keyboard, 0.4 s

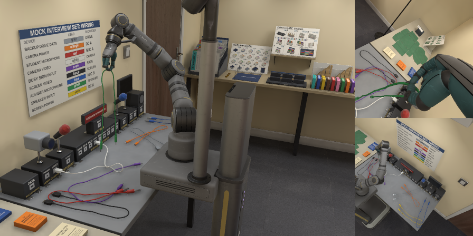R -269 334 1375, -4 100 1, -34 0 -94, 0, tips 15 31 91, 16 43 92, 5 38 54. Base. Camera 806, 1 36 93, 100 -4 0

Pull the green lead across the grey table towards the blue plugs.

-
